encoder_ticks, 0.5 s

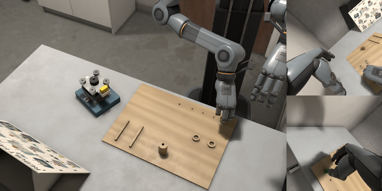R joints 6 20 -54 107 -13 -71 55, 453 -19 69, -1 0 -100, 99 11 -1, 24, tips 17 27 124, 25 67 124, 6 67 124, -13 40 67. L joints 24 8 -25 123 10 -103 18, 521 60 316, 0 0 -100, -93 36 0, 96, tips 17 13 122, 29 -106 123, 6 -107 125, -18 -107 121. Torso joints 775. Base. Camera 1204 -132 1038, -62 -16 -77, -21 98 -3
2112,2280,1435,3269,1899,1238,2675,24,17,27,124,25,67,124,6,67,124,-13,40,67,2316,2135,1768,3452,2164,875,2247,96,17,13,122,29,-106,123,6,-107,125,-18,-107,121,775,0,0,2048

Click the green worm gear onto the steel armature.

2107,2281,1432,3261,1893,1249,2680,24,16,27,123,25,67,124,6,67,124,-13,40,67,2316,2135,1767,3452,2163,875,2248,96,17,13,122,29,-106,123,6,-107,125,-18,-107,121,775,0,0,2048
